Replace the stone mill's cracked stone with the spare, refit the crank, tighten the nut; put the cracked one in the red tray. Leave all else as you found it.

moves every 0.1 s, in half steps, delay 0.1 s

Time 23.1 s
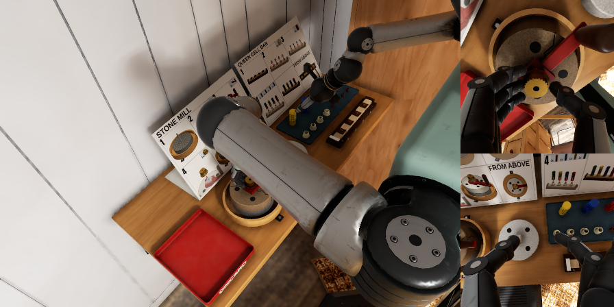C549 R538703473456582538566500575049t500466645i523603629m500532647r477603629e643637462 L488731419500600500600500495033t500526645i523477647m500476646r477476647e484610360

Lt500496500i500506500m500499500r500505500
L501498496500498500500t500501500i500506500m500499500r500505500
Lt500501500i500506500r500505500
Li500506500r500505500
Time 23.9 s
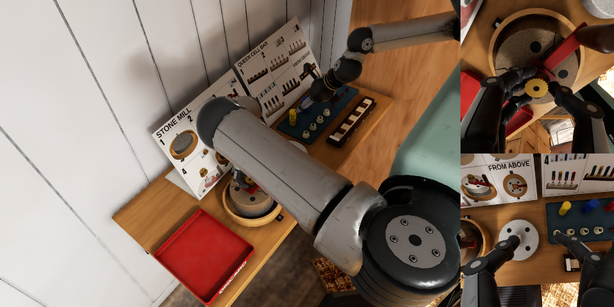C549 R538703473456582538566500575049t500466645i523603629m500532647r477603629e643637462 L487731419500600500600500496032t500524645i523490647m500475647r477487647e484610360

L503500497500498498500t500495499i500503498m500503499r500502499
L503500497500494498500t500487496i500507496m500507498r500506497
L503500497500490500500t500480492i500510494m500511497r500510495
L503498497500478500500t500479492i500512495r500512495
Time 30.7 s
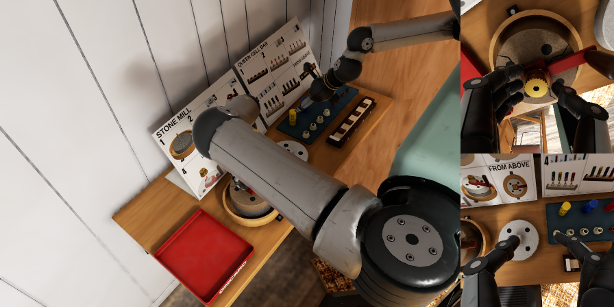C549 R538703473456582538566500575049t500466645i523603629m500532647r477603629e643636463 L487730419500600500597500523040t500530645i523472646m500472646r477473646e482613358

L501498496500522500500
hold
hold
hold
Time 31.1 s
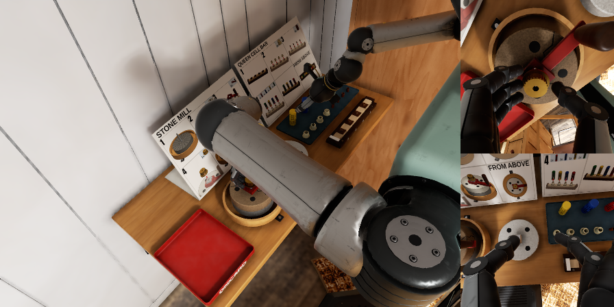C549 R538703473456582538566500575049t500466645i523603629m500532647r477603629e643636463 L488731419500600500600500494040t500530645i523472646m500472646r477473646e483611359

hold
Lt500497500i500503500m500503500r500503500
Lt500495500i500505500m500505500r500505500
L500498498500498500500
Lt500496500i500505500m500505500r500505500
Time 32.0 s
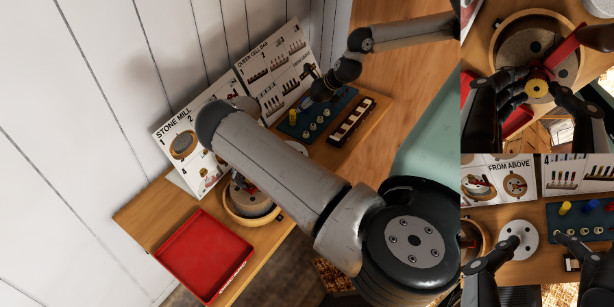C549 R538703473456582538566500575049t500466645i523603629m500532647r477603629e643636463 L487731419500600500600500495030t500524645i523480646m500476647r477480646e483611359

Li500505500
Li500505500r500505500
Li500505500r500505500
Li500505500
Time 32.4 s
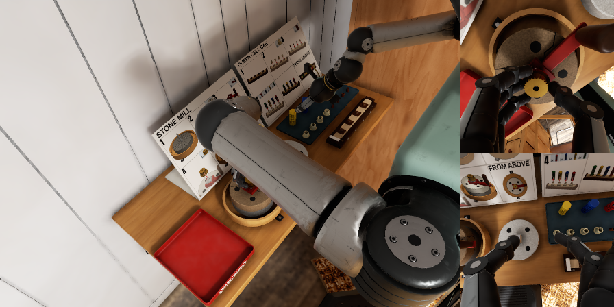C549 R538703473456582538566500575049t500466645i523603629m500532647r477603629e643636463 L488731419500600500600500496032t500524645i523485647m500475647r477485646e483611359

L501498496502498500500i500505500r500505500
Li500500499r500505500
L503498497500494500500i500499500r500505500
L502498498500488500500r500506500
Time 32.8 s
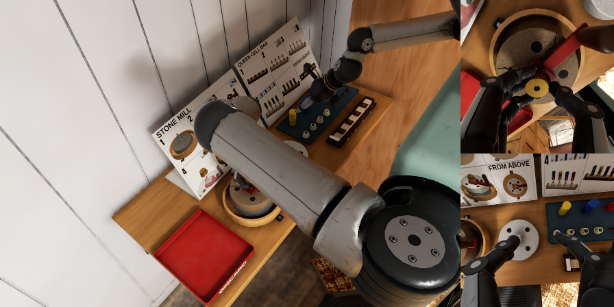C549 R538703473456582538566500575049t500466645i523603629m500532647r477603629e643636463 L487730419500600500600500497032t500525645i523489647m500475647r477489647e483611359

L502498498500478500500t500497499i500503499m500502499r500503498
L500498498500464498500t500488496i500507497m500507498r500507496
L500498498500434498500t500481493i500511496m500511497r500511494
L502498498500404500500t500480492i500510496m500511497r500513494
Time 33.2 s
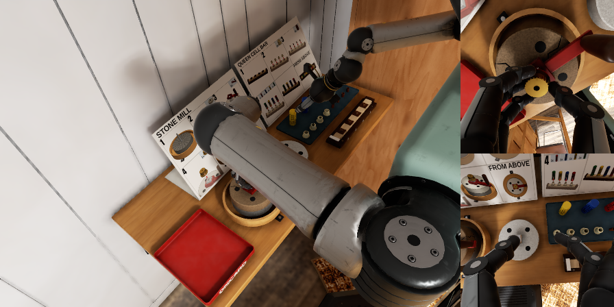C549 R538703473456582538566500575049t500466645i523603629m500532647r477603629e643636463 L487730419500600500599500515029t500523644i523490646m500477646r477490647e482613358

L500498500500392500500t500484494i500506498m500509498r500512495
L498498500500390500500t500483493i500502499m500511497r500514494
L498498498500390500500i500500501
L497498497500392500500t500482493m500513497r500515494
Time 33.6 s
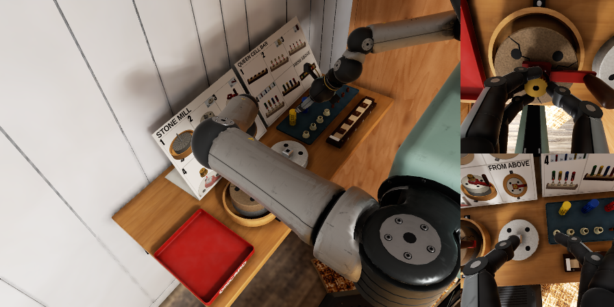C549 R538703473456582538566500575049t500466645i523603629m500532647r477603629e643636463 L488730419500600500560500580026t500520644i523497643m500477646r477490647e480619356

L497498497500392500500
L497498495500390500500
L497498495500390500500
L497498495500390502500
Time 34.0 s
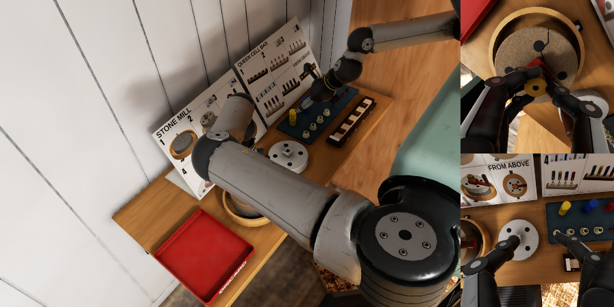C549 R538703473456582538566500575049t500466645i523603629m500532647r477603629e643636463 L487730420501600500482500598026t500520644i523497644m500477646r477490648e479626354

L499500494500390502500
L499500494500390500500
L499500494500390500500e502512498
L499500494500392502500e503502503
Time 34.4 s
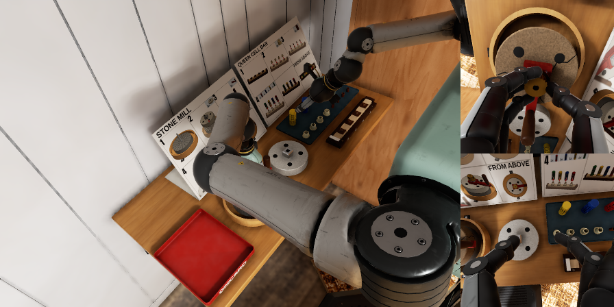C549 R538703473456582538566500575049t500466645i523603629m500532647r477603629e643636463 L487730420501600500415501552026t500520644i523497644m500477647r477490648e478633351

L501500494500390502500e503502503
L501500494498390500500e504500501
L501500494498390500500e505502503
L503500495498390502500e507500506
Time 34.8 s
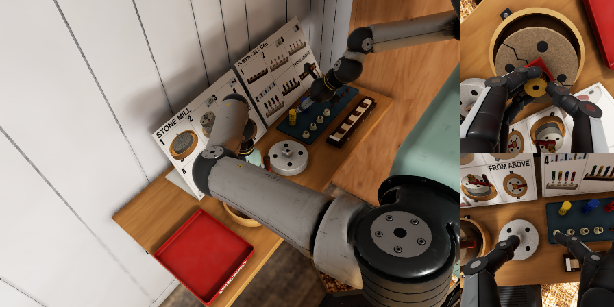C549 R538703473456582538566500575049t500466645i523603629m500532647r477603629e643636463 L487730419501600501404501472026t500520644i523497644m500477647r477490648e478633351

L503500495498390502500e507498506
L503500495498392500500e507502508
L503500495498390500500e505502503
L505500497498390500500m500513496r500515493e507500506
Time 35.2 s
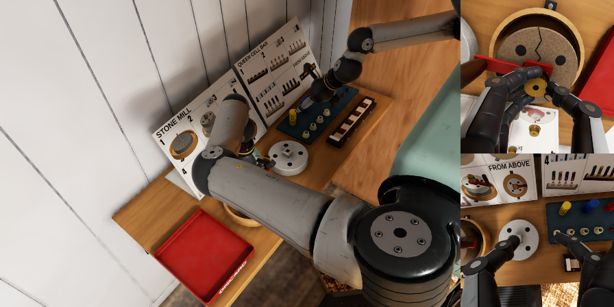C549 R538703473456582538566500575049t500466645i523603629m500532647r477603629e643636463 L487730419500600500456500410026t500520644i523497644m500477647r477490648e478633351

L505500497498390500500e508500508
L504500499498390500500e509502506
L504500499498390500500e509504506
L504500499500398500500
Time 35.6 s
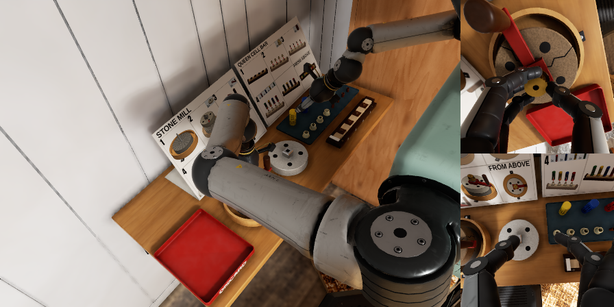C549 R538703473456582538566500575049t500466645i523603629m500532647r477603629e643636463 L487730419500600500537500407026t500520644i523497644m500477646r477490647e478633351

L502500498500436498500
hold
hold
hold
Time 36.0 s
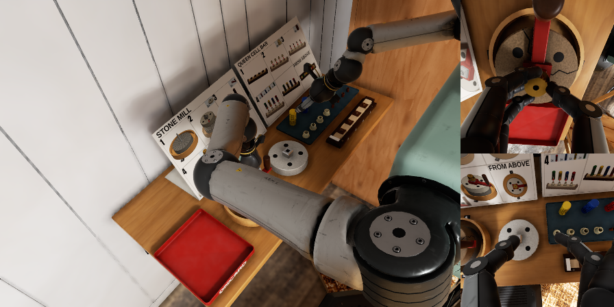C549 R538703473456582538566500575049t500466645i523603629m500532647r477603629e643636463 L487730419500600500577501436026t500520644i523497644m500477646r477491647e478635350

Lt500491497m500507498r500508497
L502500498500506498500t500501500m500501500r500501500
L502500498500510498500i500499500m500499500r500499500
L502500498500516498500
L502500498500524498500t500501500i500498500m500499500r500498500
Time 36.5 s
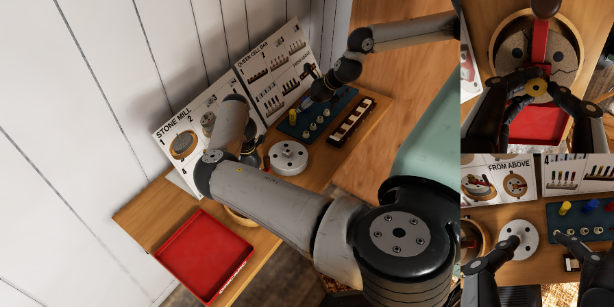C549 R538703473456582538566500575049t500466645i523603629m500532647r477603629e643636463 L487730419500600500575500434028t500522644i523497644m500476647r477491647e478635350

L502498498500538500500i500498500m500499500r500497500
L500498498502568500500t500505500i500493501m500495500r500493500
L500498498502596500500t500511500i500486501m500491499r500488499e500476508
L498498498500608500500t500511501i500477502m500491500r500482499
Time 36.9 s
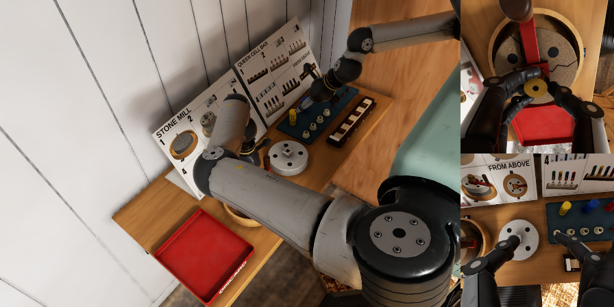C549 R538703473456582538566500575049t500466645i523603629m500532647r477603629e643636463 L487730419500600500550500413032t500523644i523494644m500474647r477488647e478633351

L498496498500610500500t500507500m500496500r500484499
L498496498500610498500t500502500i500488501m500500501r500492500e504468509
L498498498502608498500t500499500m500503500
L498498498502610500500t500498500m500503500
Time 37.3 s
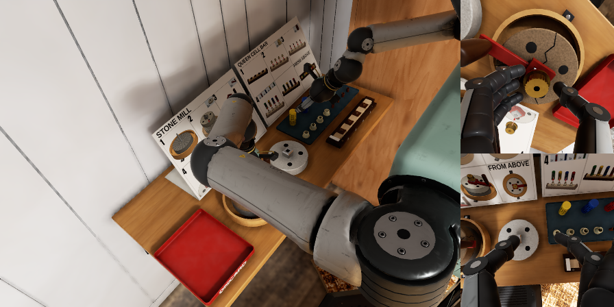C549 R538703473456582538566500575049t500466645i523603629m500532647r477603629e643636463 L487730419500600500470500405048t500532645i523474646m500467647r477472646e478626353

L498498498500610500500t500497500m500503499
L500498498500610500500m500503500r500501500e515468516
L500498498502610500500m500503500
L500498498502610500500
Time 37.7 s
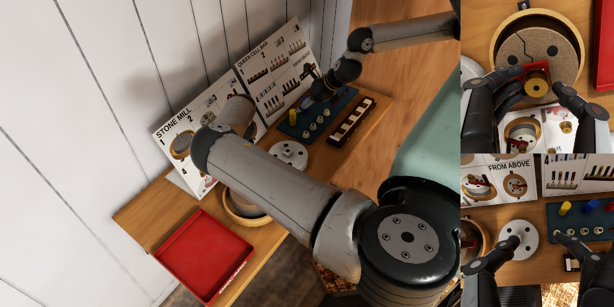C549 R538703473456582538566500575049t500466645i523603629m500532647r477603629e643636463 L487730419500600500409500458043t500530645i523473646m500470646r477472646e479620355

L500498498500610500500
L500496498500610500500e510494508
L500496498502608500500e503500503
L501500496502610500500e502504502
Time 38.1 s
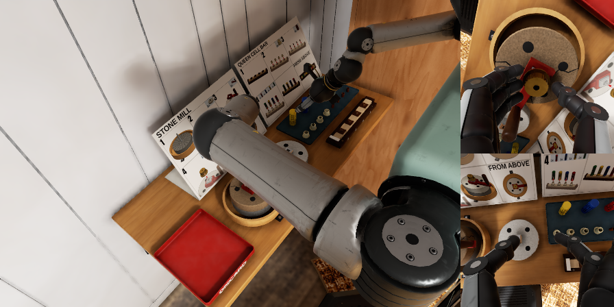C549 R538703473456582538566500575049t500466645i523603629m500532647r477603629e643636463 L487730420500600500408500540040t500530645i523473646m500472647r477473646e481615358

L501498496502610500500e503502503
Re496504499 L501500496500610500500e505508503
L500498498500610500500e507504506
L503500497500610500500e505506505
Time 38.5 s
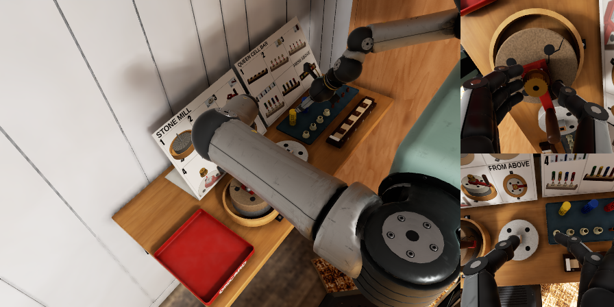C549 R538703473456582538566500575049t500466645i523603629m500532647r477603629e643636462 L487730420500600500468500595040t500530645i523473646m500472647r477473646e481615357

L502494498502610500500e503498503
L503498495502608500500e501500504
L501498494502610500500e500502502
L499498496500610500500e503506503
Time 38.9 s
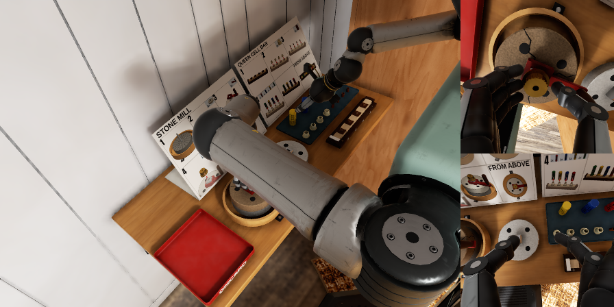C549 R538703473456582538566500575049t500466645i523603629m500532647r477603629e643636462 L488730420500600500548500588040t500529645i523473646m500472647r477473646e481615358

L501500496500608500500e505504505
L503498497500610500500e507498506
L501498496502602500500
L501498496500564500500
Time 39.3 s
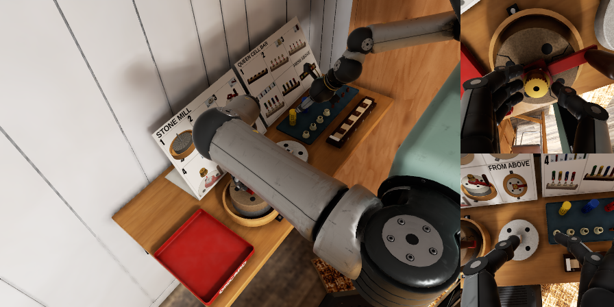C549 R538703473456582538566500575049t500466645i523603629m500532647r477603629e643637463 L487730419500600500597500523040t500529645i523473646m500472647r477473646e482614358

L501496496500522500500
hold
hold
Lt500499500i500501500m500502500r500501500
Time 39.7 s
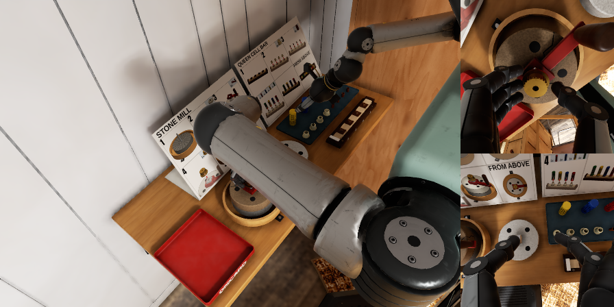C549 R538703473456582538566500575049t500466645i523603629m500532647r477603629e643637463 L488730419500600500600500495040t500529645i523473646m500472647r477473646e482612358

Lt500496500i500504500m500505500r500504500
hold
Lt500496500i500504500m500505500r500504500
Lt500496500i500504500m500500499r500504500
L501498496500498500500t500496500i500504500m500499500r500504500
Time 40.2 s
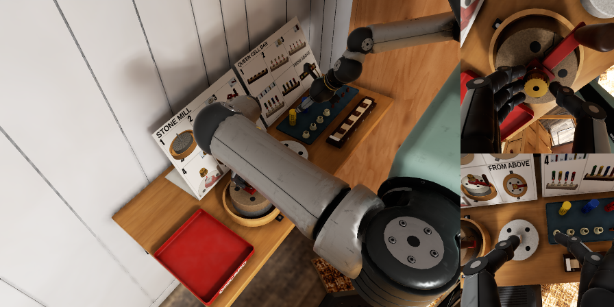C549 R538703473456582538566500575049t500466645i523603629m500532647r477603629e643637463 L488730419500600500600500495033t500526644i523477646m500476647r477477646e482612358

Lt500496500i500504500m500499500r500504500
Lt500496500i500504500r500504500
Lt500501500i500504500r500504500
Li500504500r500504500
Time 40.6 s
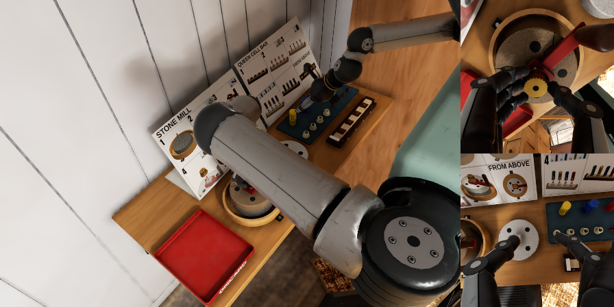C549 R538703473456582538566500575049t500466645i523603629m500532647r477603629e643637463 L488730419500600500600500496031t500522645i523481646m500474647r477481646e482612358

L498500498500498500500i500504500r500504500
Li500504500r500504500
Li500504500r500504500
L501498496502498500500i500504500r500504500
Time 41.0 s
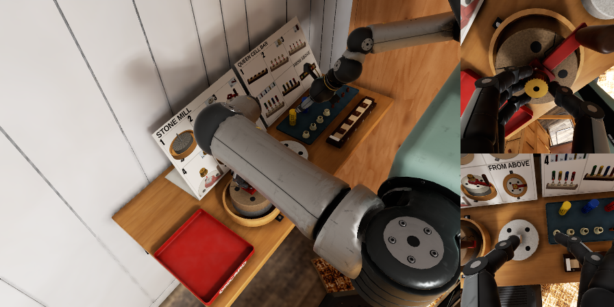C549 R538703473456582538566500575049t500466645i523603629m500532647r477603629e643637463 L487730419500600500600500497032t500524645i523485646m500474647r477485646e482612359

L501498496502494500500i500504500r500504500
L501498496500488500500i500504500r500499500
L500498498500478500500i500504500r500499500
L500498498500464500500i500504500
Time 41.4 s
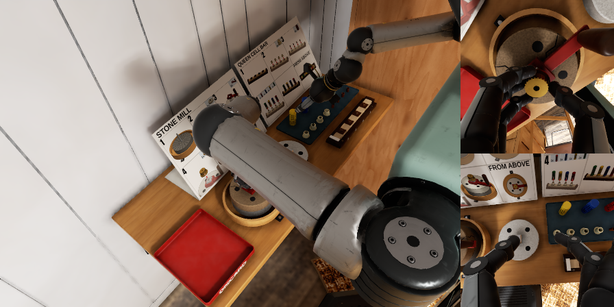C549 R538703473456582538566500575049t500466645i523603629m500532647r477603629e643637463 L488730419500600500600500504032t500524645i523490646m500475647r477488647e482613358

L500498498500434500500i500504500
L500498498500406500500i500504500
L499498496500392500500t500496499i500501499m500503499r500503499
L499498496500390500500t500488497i500504498m500507499r500507498
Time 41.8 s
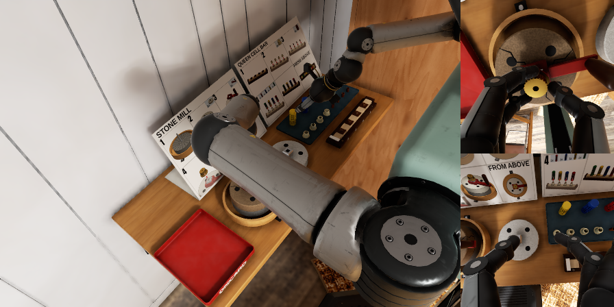C549 R538703473456582538566500575049t500466645i523603629m500532647r477603629e643637463 L488730420500600500582500557032t500524645i523494646m500475647r477486647e480617357

L498500498500390500500t500481493i500507496m500511497r500511496
L498500498500390500500t500481492i500508496m500511497r500510496
L499498496500390500500t500482492i500507497m500513496r500508497
L497498493500390500500t500483493i500503500m500516496r500504499
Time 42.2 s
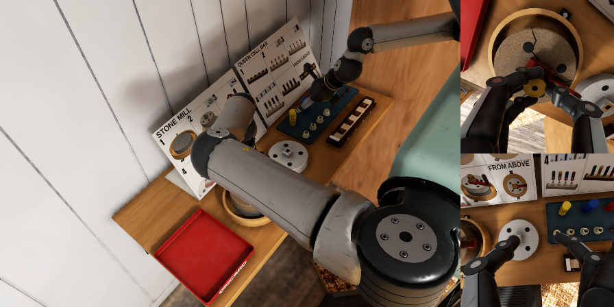C549 R538703473456582538566500575049t500466645i523603629m500532647r477603629e643637463 L487730420500600500514500599026t500519643i523500643m500475647r477496643e479624354

L500498492500390500500i500500501r500501500
L500498492500390500500t500483493m500517495
L502500492500390498500
L502498492500390500500i500499501e506520499
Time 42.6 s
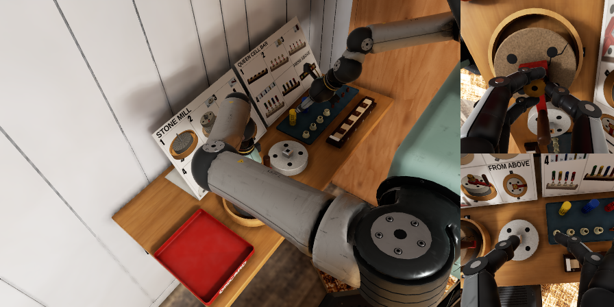C549 R538703473456582538566500575049t500466645i523603629m500532647r477603629e643637463 L487730420500600500435500576026t500519643i523502643m500475647r477498643e478631352

L504498493498392500500e509506506
L504500493500392500500i500503498e503494505
L503498495500392500500e503500505
L505498495500390500500e504506501
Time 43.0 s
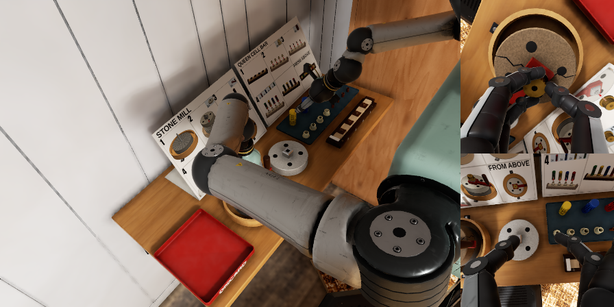C549 R538703473456582538566500575049t500466645i523603629m500532647r477603629e643636462 L486730419500600500400500503026t500519643i523502643m500475647r477498643e478632351

L505498495500390500500e503502503
L505498497500392500500e503498503
L507498497500390500500e505498507
L506498499500390500500e505498505
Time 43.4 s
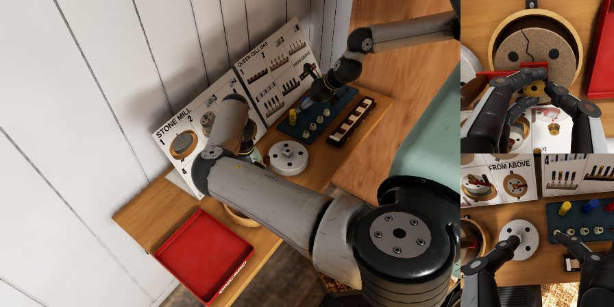C549 R538703473456582538566500575049t500466645i523603629m500532647r477603629e643636462 L487730419500600500431500428026t500518643i523504641m500475647r477498643e478633351

L504498501500390500500e507500508
L504498501500392500500e507500508
L504498501500390500500e505500505
L502498502500390500500e507502508
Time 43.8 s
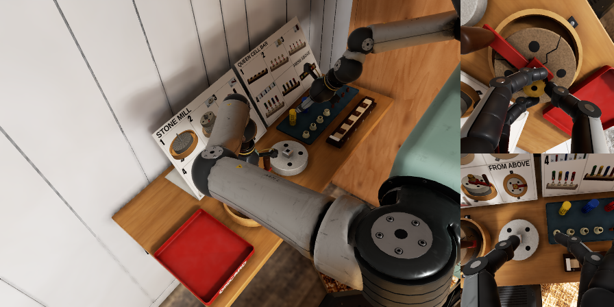C549 R538703473456582538566500575049t500466645i523603629m500532647r477603629e643636462 L487730418500600500506500400026t500518643i523504641m500475647r477498643e478632351

L502498502500390500500
L500498502500398500500
L500498502500436500500
L498500500500476500500
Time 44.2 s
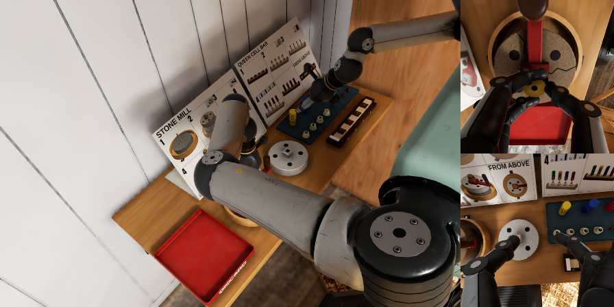C549 R538703473456582538566500575049t500466645i523603629m500532647r477603629e643636462 L488730419500600500574500432026t500518643i523504641m500475646r477498643e478635350

hold
hold
L498500500500504500500t500487495m500514496
L498498500500506500500t500496499m500505499
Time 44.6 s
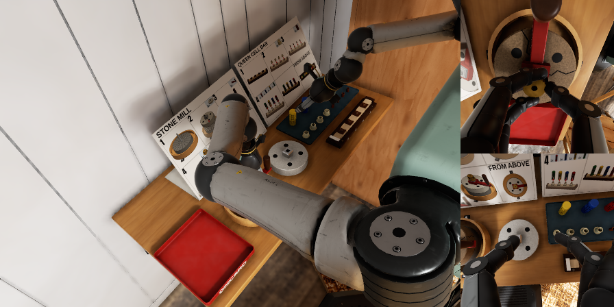C549 R538703473456582538566500575049t500466645i523603629m500532647r477603629e643636462 L488730419500600500577500436026t500518643i523504641m500475646r477498643e478636350

L498498500500510500500t500501500m500499500
L498500500500516500500i500499500r500499500
L498498500500526500500t500500499i500498500m500499500r500498500e503488505
L498498498500538500500t500500499m500499500
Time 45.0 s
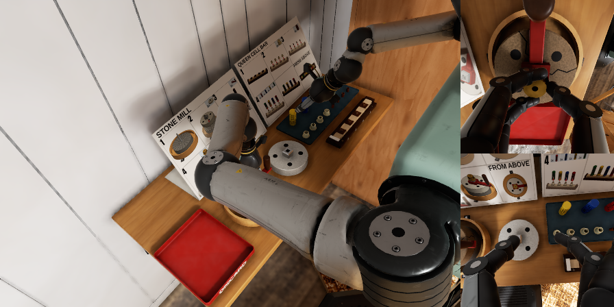C549 R538703473456582538566500575049t500466645i523603629m500532647r477603629e643637462 L488730419500600500571500429029t500521644i523504641m500474647r477498643e478636350

L498498498502566500500t500502500i500496501m500497500r500495501
L498498498502596498500t500507500i500488502m500493500r500487502
L498496498500608498500t500512501i500483503m500492500r500476503e503470513
L498498498500610500500t500512501i500474504m500494500r500478503
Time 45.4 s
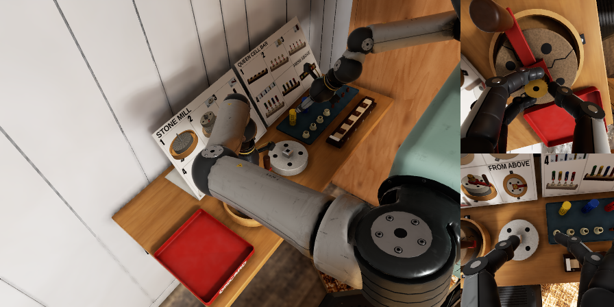C549 R538703473456582538566500575049t500466645i523603629m500532647r477603629e643636463 L487730419500600500522500402037t500525644i523497643m500470647r477491644e478632351

L498498498502610500500t500506501i500478503m500498500r500486502
L500498498502610500500t500501500i500485502m500501500
L501496496500610500500t500497500m500502500e509466514
L500496498500610500500m500503500
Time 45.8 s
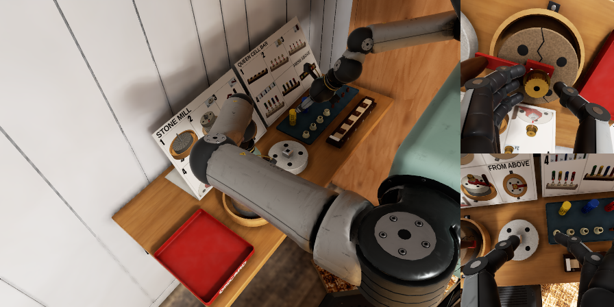C549 R538703473456582538566500575049t500466645i523603629m500532647r477603629e643636462 L487730419500600500442500419048t500532645i523474646m500467647r477473646e478626353

L500498500502610500500m500503500
L500498498502608500500m500503500
L500498498500608500500m500503500e516470518
L500498498500608500500m500503500
